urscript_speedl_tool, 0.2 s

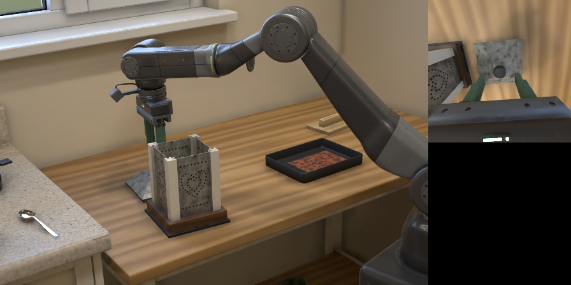R -166 599 1549, 1 100 -1, -44 1 90, 60. Base. Camera 1533, -1 36 93, 100 4 0

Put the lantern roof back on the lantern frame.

speedl(in_tool([0.000, 0.001, 0.042, 0.00, 0.00, 0.00]), a=5)
rq_move(115)
set_base([0.000, 0.000, 0.00])
